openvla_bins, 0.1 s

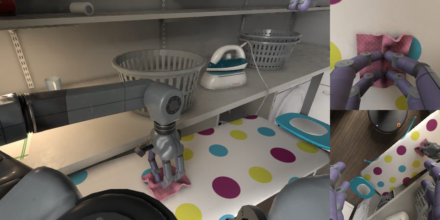R 319 -182 332, 1 88 47, -98 -8 17, 151, tips 22 -87 176, 22 87 176, -22 87 176, -22 -87 176. L 2 208 632, 1 88 48, -56 -39 73, 2, tips 22 8 177, 22 -14 176, -22 -12 177, -22 9 178. Camera 464, -1 -88 -47

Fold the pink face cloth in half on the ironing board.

128 128 128 128 128 128 255 128 128 128 128 128 128 128 128 128 128 128 128 128 128 128 128 128 128 0 128 128 128 128 128 128 128 128 128 128 128 128
